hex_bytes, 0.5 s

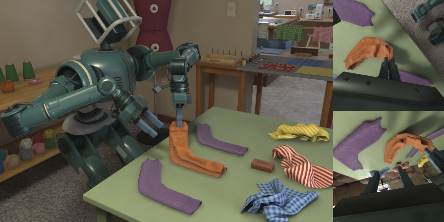R -41 426 965, 74 66 -15, 30 -13 94, 50. L 40 463 1095, -1 99 -14, -1 14 99, 4. Base. Camera 1362, -1 35 94, 100 2 0

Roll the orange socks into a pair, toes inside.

8399537F17015487108C28037537218447F07F9FF3800800800
